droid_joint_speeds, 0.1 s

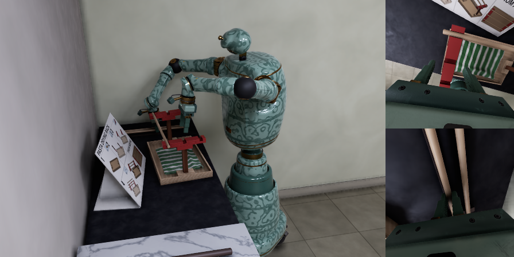R joints 96 54 -122 91 108 -84 -103, 449 -395 32, -15 -21 -97, -20 -95 23, 12. L joints 124 41 -109 113 126 -93 -91, 475 173 282, 17 -1 -99, -13 -99 -1, 68. Torso joints 316. Base. Camera 1024 1697 1002, -33 -85 -41, -93 38 -3

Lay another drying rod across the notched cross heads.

[0.41, 0.14, 0.05, 0.31, 0.31, -0.48, 0.17, 1.00, 0.00, 0.00, 0.00, 0.00, 0.00, 0.00, 0.00, 0.38, 0.000, 0.000, 0.000, 0.00]
